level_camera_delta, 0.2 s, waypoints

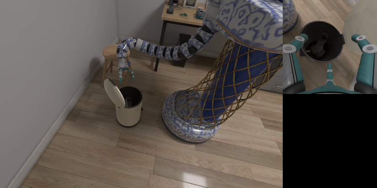R -78 786 851, 21 61 -76, -97 3 -24, 125, tips 0 -71 147, 60 35 147, -61 35 147. Camera 1249, 6 75 66, 100 -8 0

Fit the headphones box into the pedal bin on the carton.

done
